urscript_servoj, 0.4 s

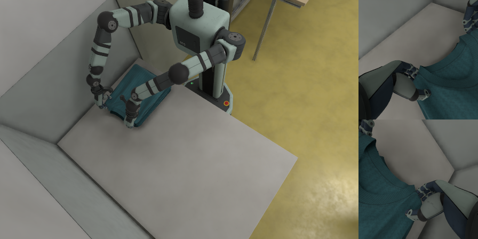R joints 120 15 6 76 9 -27 -17, 589 -278 75, -36 2 -93, 93 1 -36, 43, tips 12 12 104, 18 67 105, 4 67 105, -10 67 102. L joints 106 -14 39 55 31 -26 7, 584 -89 73, -34 -27 -90, -94 -1 35, 40, tips 12 -13 105, 18 -66 105, 3 -66 105, -11 -66 102. Torso joints 719. Base. Camera 698 488 1154, -23 -30 -93, -60 79 -11
servoj([2.0883, 0.2627, 0.1092, 1.3277, 0.1618, -0.4689, -0.2970]) # right
rq_move(119) # right
set_thumb([0.012, 0.012, 0.104]) # right
set_index([0.018, 0.067, 0.105]) # right
set_middle([0.004, 0.067, 0.105]) # right
set_ring([-0.010, 0.067, 0.102]) # right
servoj([1.8511, -0.2518, 0.6813, 0.9667, 0.5374, -0.4487, 0.1229]) # left
rq_move(127) # left
set_thumb([0.012, -0.013, 0.105]) # left
set_index([0.018, -0.066, 0.105]) # left
set_middle([0.003, -0.066, 0.105]) # left
set_ring([-0.011, -0.066, 0.102]) # left
set_torso([0.719])
set_base([0.000, 0.000, 0.0000])

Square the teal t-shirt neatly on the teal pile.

servoj([2.1518, 0.2747, 0.1048, 1.4140, 0.1580, -0.3704, -0.2989]) # right
rq_move(92) # right
set_thumb([0.012, 0.006, 0.104]) # right
set_index([0.018, 0.073, 0.105]) # right
set_middle([0.004, 0.073, 0.105]) # right
set_ring([-0.010, 0.073, 0.102]) # right
servoj([1.9060, -0.2450, 0.6919, 1.0454, 0.5447, -0.3709, 0.1333]) # left
rq_move(101) # left
set_thumb([0.013, -0.008, 0.105]) # left
set_index([0.018, -0.071, 0.105]) # left
set_middle([0.003, -0.071, 0.105]) # left
set_ring([-0.011, -0.072, 0.102]) # left
